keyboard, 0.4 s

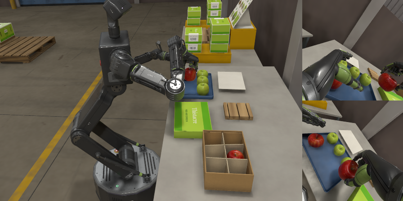R 192 675 1493, 0 100 1, 93 0 38, 44, tips 15 7 125, 15 87 126, 7 44 63, -10 41 57, -22 41 52. L 173 698 1703, 41 22 -88, -91 18 -38, 96, tips 15 12 123, 21 -106 124, 4 -106 125, -13 -107 122, -28 -104 102. Base. Camera 1693, -3 50 87, 100 5 0

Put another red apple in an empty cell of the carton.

R> d3 r1 s94 e10 x15
